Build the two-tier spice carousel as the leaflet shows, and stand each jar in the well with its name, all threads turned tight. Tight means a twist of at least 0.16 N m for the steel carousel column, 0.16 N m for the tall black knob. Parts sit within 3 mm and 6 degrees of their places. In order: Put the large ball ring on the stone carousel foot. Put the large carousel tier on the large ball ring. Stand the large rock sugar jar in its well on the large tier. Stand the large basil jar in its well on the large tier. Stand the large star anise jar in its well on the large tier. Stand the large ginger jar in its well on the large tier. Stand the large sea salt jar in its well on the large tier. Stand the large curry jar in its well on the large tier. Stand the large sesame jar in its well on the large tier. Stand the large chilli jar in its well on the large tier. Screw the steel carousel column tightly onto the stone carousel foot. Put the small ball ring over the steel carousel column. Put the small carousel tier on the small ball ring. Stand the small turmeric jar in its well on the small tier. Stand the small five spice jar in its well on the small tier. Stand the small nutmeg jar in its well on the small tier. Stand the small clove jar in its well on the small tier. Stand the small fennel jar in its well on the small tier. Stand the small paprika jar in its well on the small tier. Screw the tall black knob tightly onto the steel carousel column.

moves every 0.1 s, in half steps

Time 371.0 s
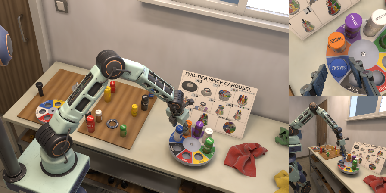C544 R561792498522594527578500437053e478674464

R461434531497498503500
R437454550495500503500
R419484563493500506500
R411506571491498506500
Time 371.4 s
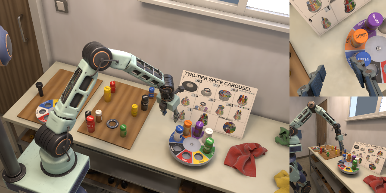C544 R546784509518595524578500438060e466669467

R414514572491498506500e448502545
R410514574491498506500e448506545
R410514574491498506500e448508539
R411512571493498506500e451510536
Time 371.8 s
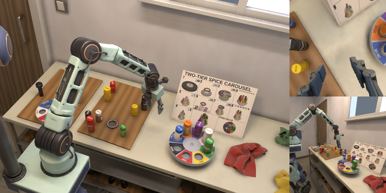C544 R527787525514597518579500439060e454669476

R408512574493498506500e451512536
R409514572493498506500e454514537
R411514571493498506500e456518537
R411512571493498506500e457522534
